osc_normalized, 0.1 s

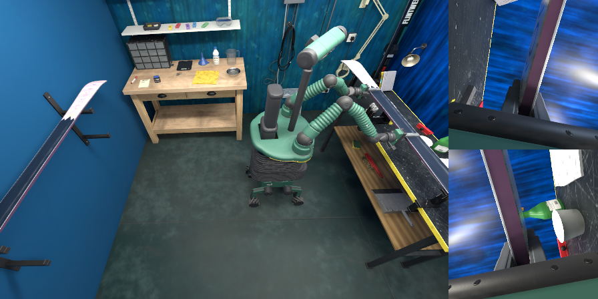R 738 -260 162, 100 -1 0, 0 0 -100, 17. L 744 240 163, 100 -1 0, 0 0 100, 14. Base. Camera -457 -1141 1176, -3 64 -77, 100 -2 -5

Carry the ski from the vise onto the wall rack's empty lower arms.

[0.002, 0.000, 0.068, 0.000, 0.000, 0.000, 1.00, 0.002, 0.000, 0.068, 0.000, 0.000, 0.000, 1.00, 0.000, 0.000, 0.000]
